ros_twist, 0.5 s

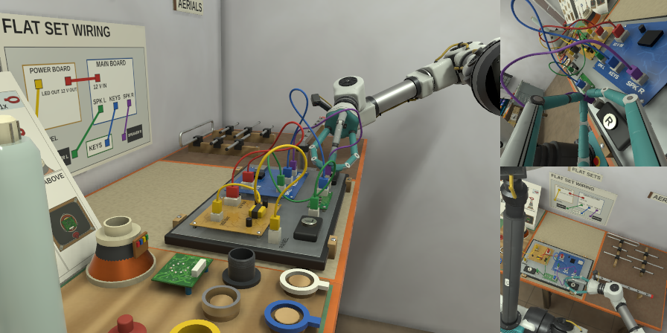R 422 -125 812, 0 91 -40, 14 -40 -91, 6, tips 0 -7 199, 13 5 200, -6 4 200. Base. Camera 315 671 1042, 32 -90 -29, -94 -34 1

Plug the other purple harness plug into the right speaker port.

twist: {linear: {x: 0.000, y: 0.001, z: -0.003}, angular: {x: 0.00, y: 0.00, z: 0.00}}
gripper: {position: 0.000}
thumb: {thumb_x: 0.000, thumb_y: 0.004, thumb_z: -0.002}
index: {index_x: -0.001, index_y: 0.017, index_z: 0.003}
middle: {middle_x: -0.016, middle_y: -0.003, middle_z: 0.004}
cmd_vel: {linear: {x: 0.000, y: 0.000}, angular: {z: 0.000}}
